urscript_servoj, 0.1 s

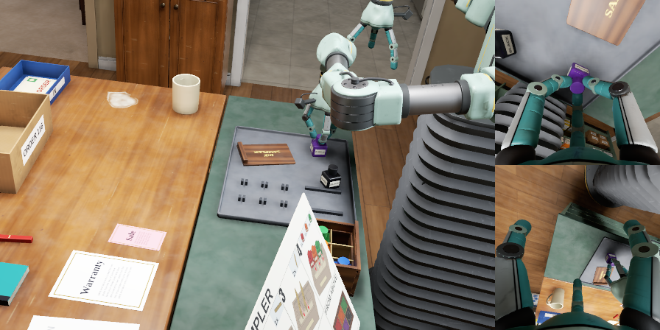R joints 99 43 -82 127 -117 120 135, 380 -175 1021, 0 0 -100, 0 100 0, 142, tips 0 -82 147, 71 41 147, -71 41 147. L joints 81 22 -90 103 -134 109 33, 457 52 863, -1 0 -100, 97 -24 -1, 21, tips 0 18 147, 16 -9 147, -17 -10 147. Torso joints 344. Base. Camera 394 1377 1635, 15 -81 -56, -96 -25 10
servoj([1.7330, 0.7555, -1.4374, 2.2178, -2.0401, 2.0888, 2.3479]) # right
rq_move(0) # right
set_thumb([0.000, -0.082, 0.147]) # right
set_index([0.071, 0.041, 0.147]) # right
set_middle([-0.071, 0.041, 0.147]) # right
servoj([1.4056, 0.3762, -1.5624, 1.8060, -2.3373, 1.8945, 0.5794]) # left
rq_move(217) # left
set_thumb([0.000, 0.018, 0.147]) # left
set_index([0.016, -0.009, 0.147]) # left
set_middle([-0.017, -0.010, 0.147]) # left
set_torso([0.344])
set_base([0.000, 0.000, 0.0000])

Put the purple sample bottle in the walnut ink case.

servoj([1.4306, 0.3766, -1.5587, 1.8135, -2.3176, 1.9068, 0.5541]) # left
rq_move(249) # left
set_thumb([0.000, 0.004, 0.140]) # left
set_index([0.000, 0.001, 0.137]) # left
set_middle([0.002, 0.001, 0.136]) # left
